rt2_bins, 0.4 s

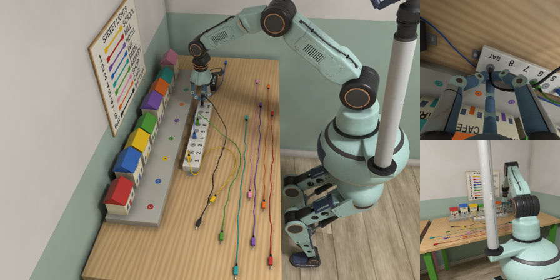R 554 -171 839, 1 0 -100, 17 99 1, 7, tips 0 -11 146, 10 6 147, -9 6 147. Base. Camera 329 1078 1790, 11 -71 -69, -99 -13 -2

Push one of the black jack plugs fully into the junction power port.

0 128 128 125 128 128 128 255 128 138 123 116 121 120 140 120 120 128 128 128
